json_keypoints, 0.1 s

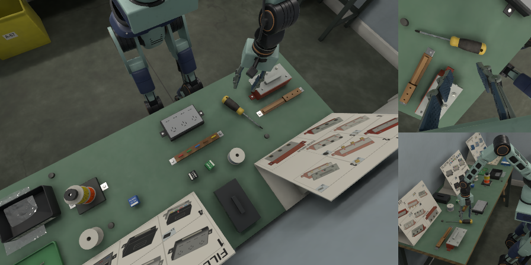R 443 165 107, 0 0 -100, -66 -75 -1, 56. Base. Camera 681 -218 701, -26 21 -94, 52 85 5
{"arm": {"points": [442.8, 164.5, 226.7, 468.4, 193.5, 106.9, 418.0, 136.6, 106.6]}, "base": [0.0, 0.0, 0.000]}

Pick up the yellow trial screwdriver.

{"arm": {"points": [448.0, 146.6, 225.2, 460.7, 182.7, 105.3, 436.0, 110.8, 105.1]}, "base": [0.1, 0.0, 0.000]}
